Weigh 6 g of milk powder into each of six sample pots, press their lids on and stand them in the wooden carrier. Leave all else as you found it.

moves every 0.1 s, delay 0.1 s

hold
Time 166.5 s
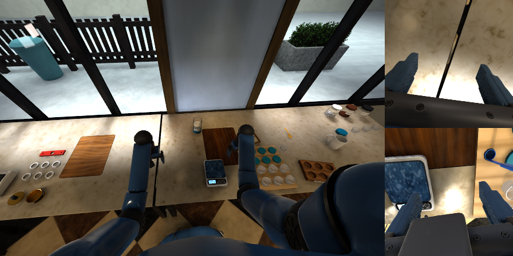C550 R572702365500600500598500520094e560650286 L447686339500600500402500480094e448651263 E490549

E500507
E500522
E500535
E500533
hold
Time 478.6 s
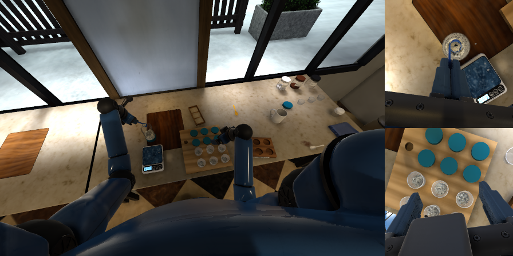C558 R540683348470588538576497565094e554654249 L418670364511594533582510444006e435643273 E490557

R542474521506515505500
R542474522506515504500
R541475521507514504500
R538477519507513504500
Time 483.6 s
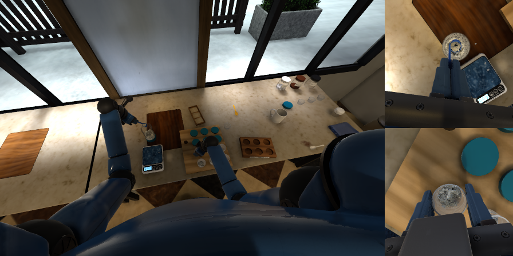C558 R510723341472594519555500583052e553654256 L418670364511594533582510444006e435643273 E490557

hold
hold
hold
R500493500
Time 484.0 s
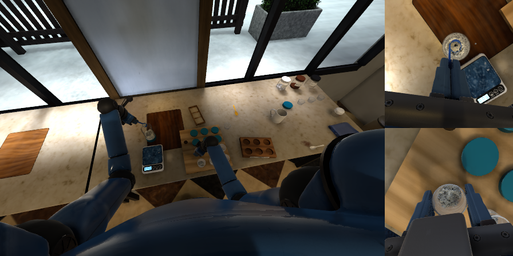C558 R510723341471594519555500583051e553654256 L418670364511594533582510444006e435643273 E490557

R500484500
R497471499
R491464499500499500500
R475475498500496500500
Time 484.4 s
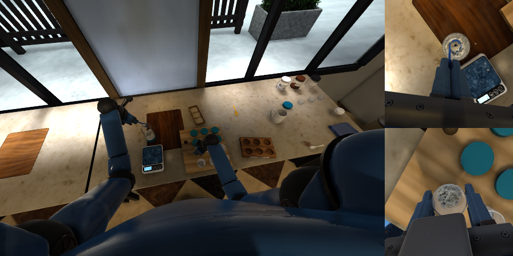C558 R510715341471594519555500583051e553654255 L418670364511594533582510444006e435643273 E490557

R458491498500493500500
R450499497500491500500
R449500497500491500500
R449501497500492501500
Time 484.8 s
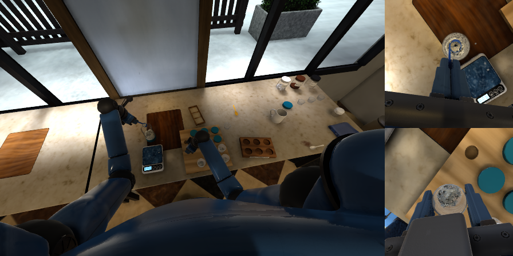C558 R494709340470594516547500588051e550654260 L418670364511594533582510444006e435643273 E490557

R449500497500492501500
R450500497500492501500
R450500497500491500500
R450501497500491500500
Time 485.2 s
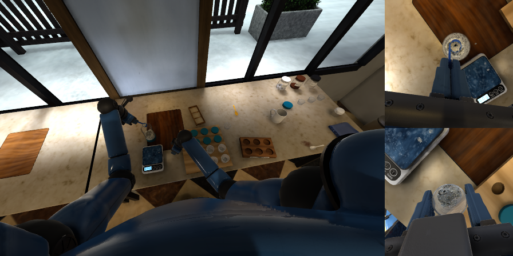C558 R472709338468594512536500593051e541652269 L418670364511594533582510444006e435643273 E490557

R450500497500492501500
R450500497500492501500
R451501497500492500500
R455504497500493500500
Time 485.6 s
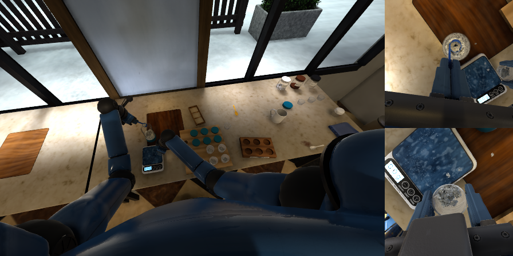C558 R449710336467594508524500597051e527646277 L418670364511594533582510444006e435643273 E490557

R463509497500494500500
R478516498500496501500
R493520499
R500516500
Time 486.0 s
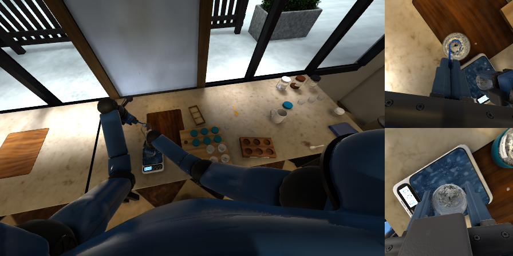C558 R433714335467594505515500599051e514638284 L418670364511594533582510444006e435643273 E490557

R501509501
hold
hold
hold
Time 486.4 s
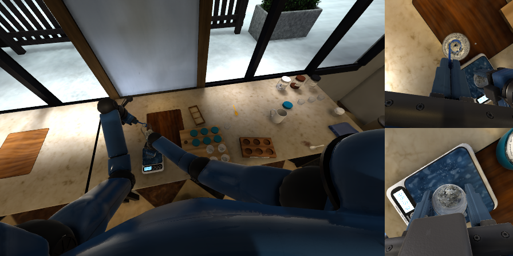C558 R433719335466594505515500599051e512637285 L418670364511594533582510444006e435643273 E490557

hold
R501501499500500499515
hold
hold
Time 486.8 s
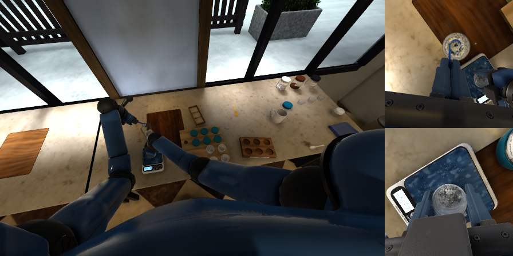C558 R433719335466594505515500599051e512637285 L418670364511594533582510444006e435643273 E490557

hold
hold
hold
R500498500
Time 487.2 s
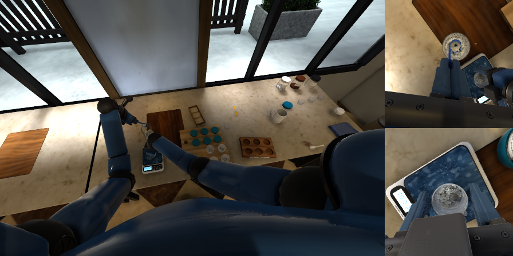C558 R433719335467594505515500599066e512637285 L418670364511594533582510444006e435643273 E490557

R503492500
R506484499
R512471496500499501500
R518461493500497502500
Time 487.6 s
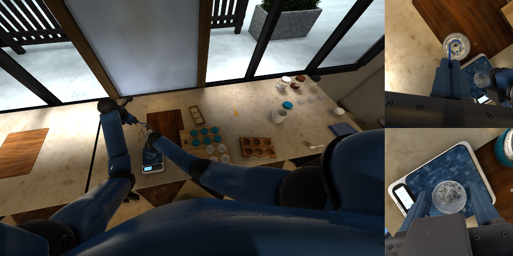C558 R434716335467594505515500599066e515639284 L418670364511594533582510444006e435643273 E490557

R523460487500492504500
R524464484501488506500
R520473486500489505500
R513483490500493503500
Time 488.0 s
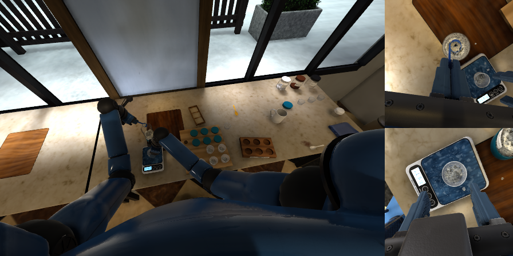C558 R442701331462592502507500600066e527647276 L418670364511594533582510444006e435643273 E490557

R506492496500497502500
hold
hold
hold
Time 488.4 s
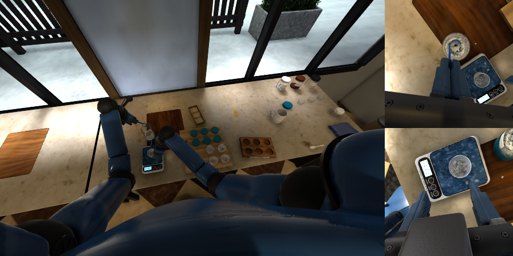C558 R447695328457591499498500600066e531649274 L418670364511594533582510444006e435643273 E490557

R498503500501503503500 L495500499
R496507501502507506500 L487500497
R495510502502510508500 L476499495
R493511503502512510500 L467499493
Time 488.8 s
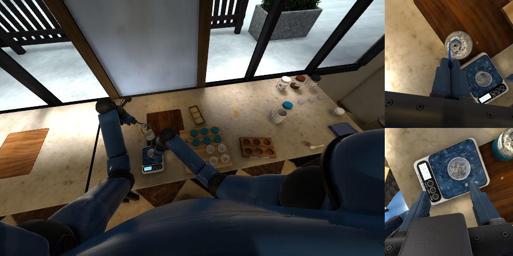C558 R446696328454589502503499600066e532649272 L415670363511594533582510444006e434643273 E490557

R493513503503512510500 L460500492
R493513504503513510500 L457500492499500501500
R493513504503513511500 L459499493
R494513504503513511500 L464499493
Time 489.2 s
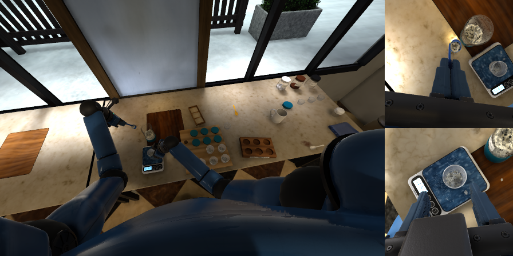C558 R443702329443581515522497598066e537651267 L399670360511594533582510444006e427641273 E490557

R495512503503513511500 L474499495
R495511503503512511500 L484500497
R496510503503510509500 L492499498
R497507502502508507500
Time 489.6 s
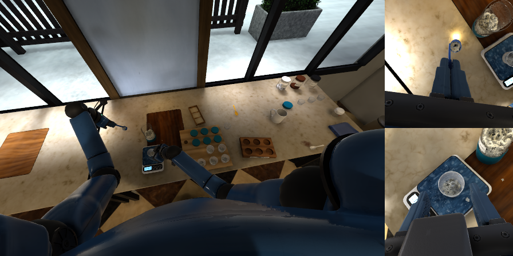C558 R441707331435571528539498592066e540653263 L388670358511594533582510444006e421639274 E490557

R498504500501505504500 L500500500
hold
hold
hold
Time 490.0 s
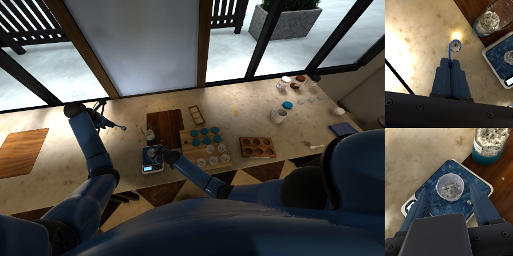C558 R440710331433564537548500588066e541653262 L386670357511594533582510444006e421639274 E490557

R496504503
R491509506
R487512508
R484514509
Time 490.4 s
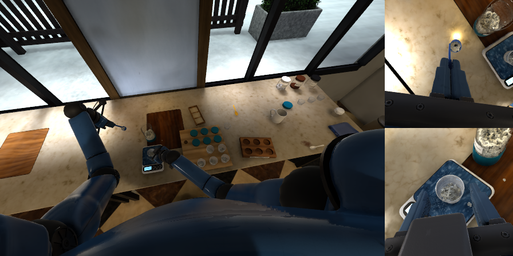C558 R438712333433564537548500588066e538652264 L386670357511594533582510444006e421639274 E490557

R486513508
R490510505
R495505503
R499501501
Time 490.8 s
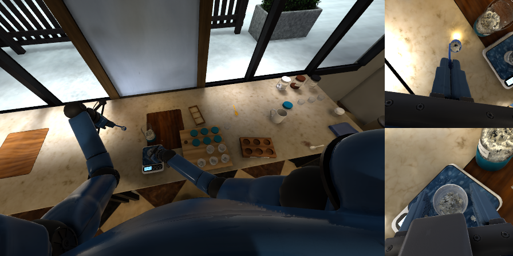C558 R432717336433564537548500588066e531649270 L386670357511594532582510444006e421639274 E490557

hold
R500499499500500500496
R500500500
R500500500
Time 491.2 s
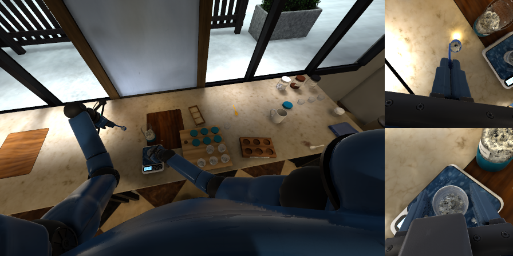C558 R431718336433564537548500588066e530649270 L386670357511594533582510444006e421639274 E490557

R500500500500500500496
hold
R500499500500500500496
R500499500
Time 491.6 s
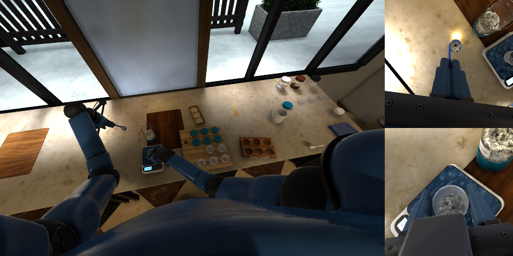C558 R431718336433564537548500588058e530649270 L386670357511594533582510444006e421639274 E490557

R500499500500500500496
hold
R500500500500500500496
hold
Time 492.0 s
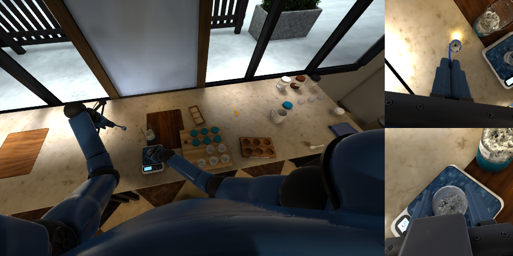C558 R431718336433564537548500588052e530649270 L386670357511594533582510444006e421639274 E490557

hold
hold
hold
hold
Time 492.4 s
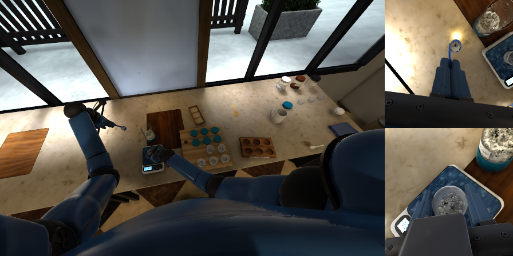C558 R431718336433564537548500588051e530649270 L386670357511594533582510444006e421639274 E490557

R501492500
R500481500
R499467503
R498456508
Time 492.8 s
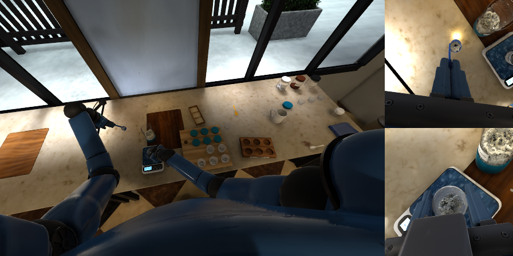C558 R431714336433564537548500588051e531650269 L386670357511594532582510444006e421639274 E490557

R497452513
R495452518
R493460520499501501500
R492471521497503502500
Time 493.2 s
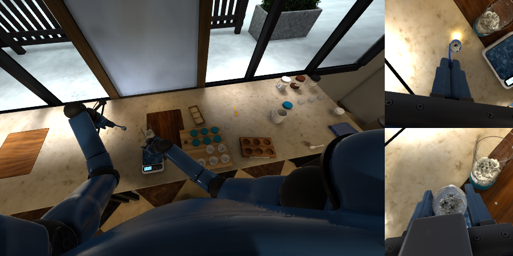C558 R430694342433564537548500588051e531650270 L386670357511594533582510444006e421639274 E490557

R491482522494507505500
R491491522490510508500
R491496523489511509500
R490498524489511509500
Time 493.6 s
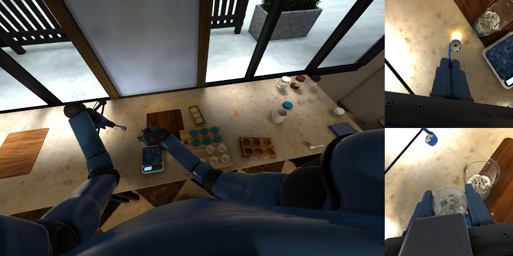C558 R426685351432563537556512582051e526646277 L386670357511594533582510444006e421639274 E490557

R490499524489511509500
R490499524489511509500
R490499524489511508500
R491498523489511508500
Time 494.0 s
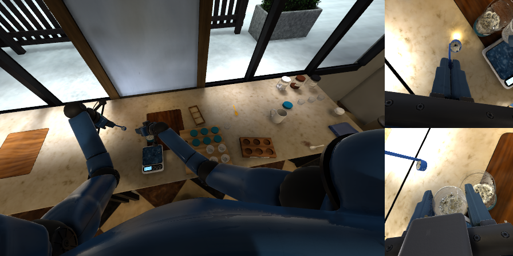C558 R421684362430560538565534568051e520641285 L386670357511594533582510444006e421639274 E490557

R494498515488510509500
R497499507488510509500
R499500502489510509500
R500499501489510509500
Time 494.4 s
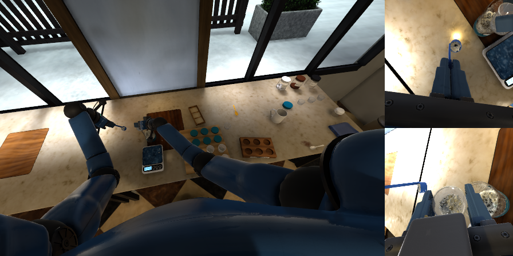C558 R418684369428558538569553549051e516636290 L386670357511594532582510444006e421639274 E490557

R500500501488510509500
R500499501488510509500
R500499501488509509500
R500500500488509509500
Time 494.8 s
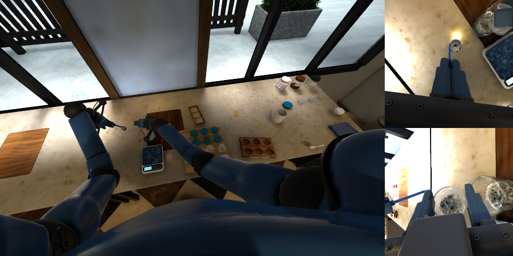C558 R418684370427555539567570527051e516636291 L386670357511594533582510444006e421639274 E490557

R500500500488510509500
R500499500488510509500
R500499501488509510500
R501500501489509510500
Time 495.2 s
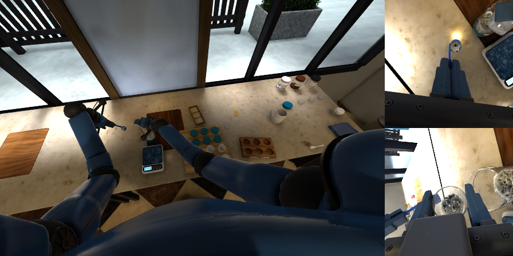C558 R418684370425553540559581503051e517637290 L386670357511594533582510444006e421639274 E490557

R501499501488510509500
R501499500488509509500
R501499501488508509500
R502500501487508510500
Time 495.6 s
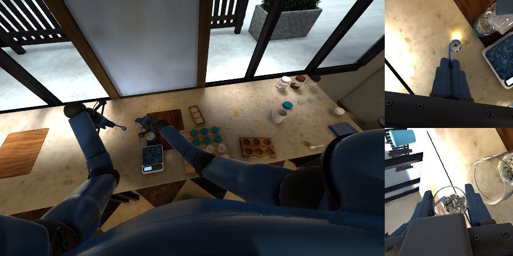C558 R418684370423549541545587480051e517637290 L386670357511594533582510444006e421639274 E490557

R502499501487508510500
R502500501488508510500
R502499501488508510500
R503499501487508510500
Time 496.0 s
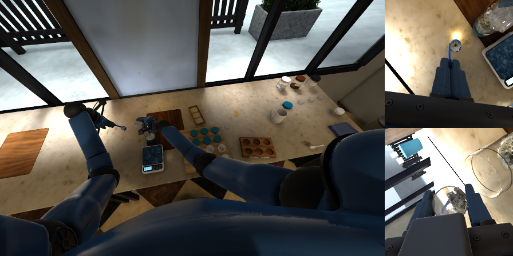C558 R419684371422547541531586460051e518638290 L386670357511594533582510444006e421639274 E490557

R503499501487508509500
R503500501488508509500
R502500500488508510500
R502500500487508510500
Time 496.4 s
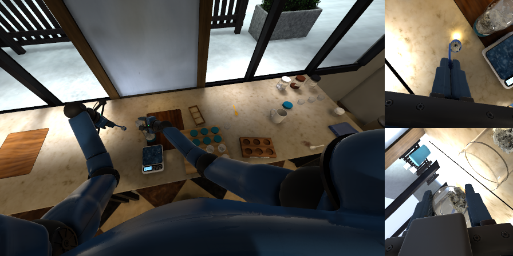C558 R420684372420543542510579439051e519638290 L386670357511594533582510444006e421639274 E490557

R503501500488508510500
R503502500488507511500
R502502500488506512500
R502501500488505512500
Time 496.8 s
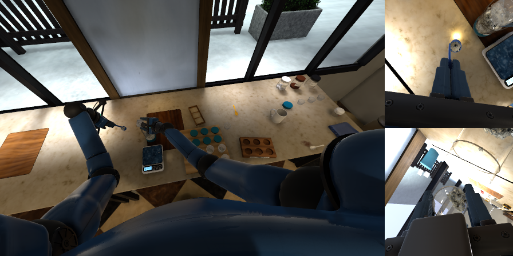C558 R421684372419539544491565425051e520639289 L386670357511594533582510444006e421639274 E490557

R502502499488505512500
R502503499488506512500
R502503499488506512500
R502503498488505512500
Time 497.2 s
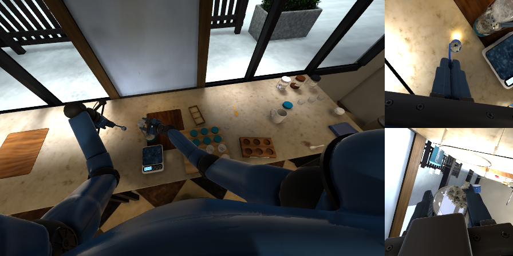C558 R422685372416532544473546415051e521639289 L386670357511594533582510444006e421639274 E490557

R502503499488505512500
R502502499488505512500
R502502499490505510500
R501502499492504508500
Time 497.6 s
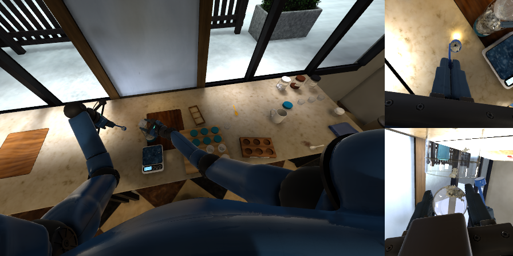C558 R423687371414525545460524411051e521639290 L386670357511594533582510444006e421639274 E490557

hold
R500499500499501501500
hold
hold
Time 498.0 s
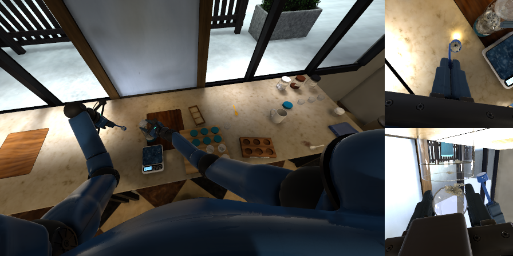C558 R423687371415523547455514412051e521639290 L386670357511594533582510444006e421639274 E490557

hold
hold
hold
hold
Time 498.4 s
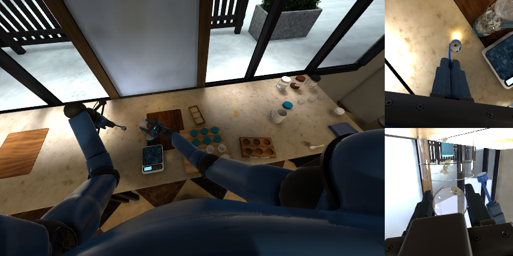C558 R423687371415523547455514412051e521639290 L386670357511594533582510444006e421639274 E490557

R500499500503498497500
R499498500507496493500
R498497500510495490500
R498496501512495489500
